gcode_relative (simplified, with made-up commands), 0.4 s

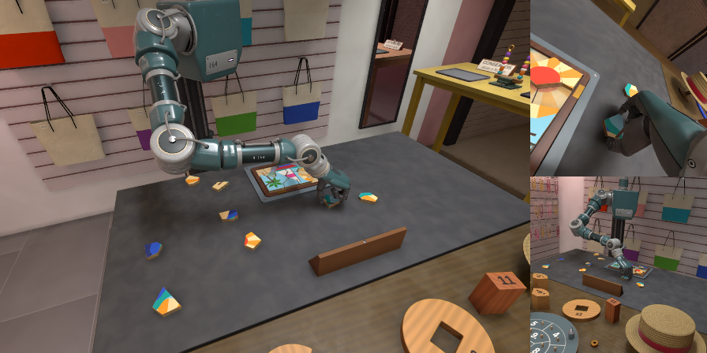R 542 18 15, 0 0 -100, 64 77 0, 30, tips 15 16 124, 15 78 126, 6 44 74, -10 40 66, -22 39 60. Base. Camera 807 -601 562, -53 62 -58, 77 64 -3

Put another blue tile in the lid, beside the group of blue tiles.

G91 G1 X0.0 Y0.0 Z17.7 A0.0 B0.0 C0.0 S14.0
M100 (thumb) 1.0 4.2 -0.8
M100 (index) 0.9 -5.1 -0.9
M100 (middle) 0.0 0.0 -3.3
M100 (ring) 0.0 -0.4 -2.8
M100 (little) 0.7 1.0 -2.0
